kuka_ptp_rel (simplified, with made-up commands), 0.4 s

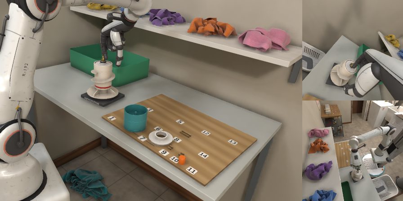R joints -20 14 84 11 90 -111, 530 314 216, 0 1 -100, -11 99 1, 48, tips 21 20 176, 20 114 177, 9 62 106, -14 57 94, -31 56 85. Torso joints 373. Base. Camera 19 -666 572, 54 71 -44, 82 -57 8

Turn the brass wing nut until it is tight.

PTP_REL {A1 -2.57, A2 -1.10, A3 1.33, A4 0.30, A5 -1.64, A6 2.10}
GRIP(44.8)
SET_index({index_x 0.2, index_y -1.1, index_z 0.1})
